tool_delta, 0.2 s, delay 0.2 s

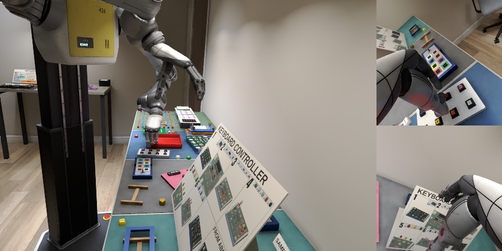R -20 124 729, 6 100 -1, 99 -6 -16, 104, tips 9 -10 133, 25 112 135, 7 113 135, -11 113 131. L -154 433 1096, 0 100 -6, 1 6 100, 1, tips 18 -38 122, 19 -63 124, 6 -47 80, -11 -43 71. Base. Camera 480, 2 28 96, 100 -6 0

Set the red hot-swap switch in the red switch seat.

R500500500 L502501523499500498499t500499500i500501500m500500501r500500500 B500500500
